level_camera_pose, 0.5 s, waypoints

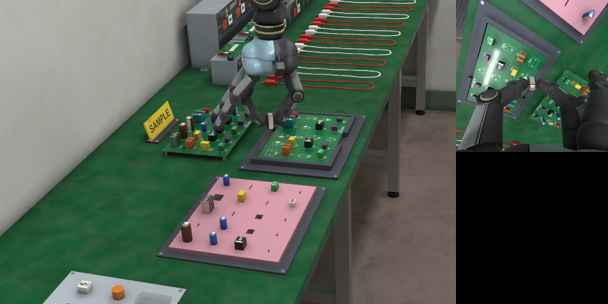R 32 660 1459, -6 100 -1, -99 -6 -11, 15, tips 0 -20 176, 30 111 167, 0 18 178, -30 111 168. Camera 736, -4 45 89, 100 9 0
R508665615494600499401494489015t500500500i500500500m500500500r500500500

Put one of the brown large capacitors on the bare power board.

R514671627494600503406494534000t500503500m500496499r500506495
